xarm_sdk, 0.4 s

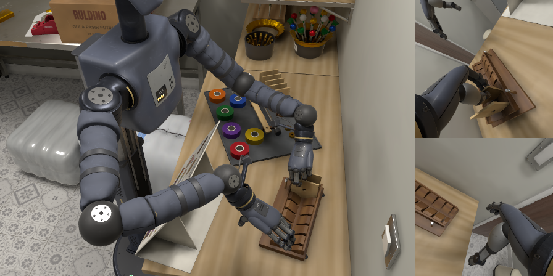R 539 -226 212, 0 0 -100, 100 5 0, 96, tips 15 -23 117, 21 117 118, 4 118 119, -12 118 115, -28 114 95. L 554 79 102, 21 -4 -98, -2 100 -4, 4, tips 15 -37 125, 24 -56 125, 6 -56 126, -10 -43 56, -22 -42 51. Base. Camera 698 -834 1170, -33 64 -69, 90 43 -4
right.set_servo_cartesian([538.8, -226.2, 211.6, 180.0, 0.1, 92.8])
right.set_gripper_position(850)
right.move_thumb(15.4, -22.9, 116.5)
right.move_index(21.1, 117.0, 117.6)
right.move_middle(3.9, 117.7, 118.9)
right.move_ring(-12.3, 118.3, 115.3)
right.move_little(-27.7, 113.6, 95.4)
left.set_servo_cartesian([553.5, 78.6, 102.2, -177.5, 12.1, -178.5])
left.set_gripper_position(32)
left.move_thumb(15.0, -37.3, 124.7)
left.move_index(23.9, -56.1, 125.4)
left.move_middle(6.4, -55.9, 125.8)
left.move_ring(-10.0, -43.2, 55.8)
left.move_little(-21.7, -41.7, 51.1)
base.move(0.0, 0.0, 0.0)

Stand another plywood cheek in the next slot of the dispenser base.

right.set_servo_cartesian([539.0, -226.1, 211.5, 180.0, 0.1, 92.8])
right.move_thumb(15.4, -23.0, 116.4)
right.move_index(21.1, 116.1, 117.6)
right.move_middle(3.9, 117.7, 118.8)
right.move_little(-28.7, 114.6, 94.4)
left.set_servo_cartesian([551.1, 85.0, 134.9, -177.6, 12.1, -178.5])
left.set_gripper_position(137)
left.move_thumb(15.0, -31.6, 124.7)
left.move_index(23.9, -62.0, 125.3)
left.move_middle(6.1, -62.6, 125.8)
left.move_ring(-10.0, -42.2, 58.8)
left.move_little(-21.7, -39.7, 56.1)
